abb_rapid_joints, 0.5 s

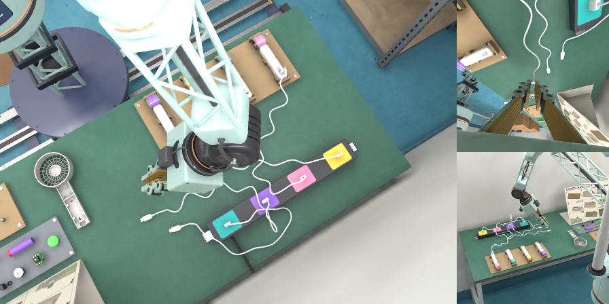R joints -25 58 100 -32 51 -8, 689 154 121, -17 -53 -83, 88 -47 12, 11. Torso joints 290. Base. Camera 870 241 1024, -17 11 -98, 52 86 1
MoveAbsJ [-25.0,58.2,100.2,-32.1,50.9,-7.7], vmax, fine, tool0;
g_MoveTo 11.1;
Set_torso [290.2];
Set_base [0.0,0.0,0.0];

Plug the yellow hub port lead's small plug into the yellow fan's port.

MoveAbsJ [-21.8,50.6,106.7,-20.7,36.9,-5.3], vmax, fine, tool0;
g_MoveTo 0.0;
Set_base [-0.1,0.1,0.0];
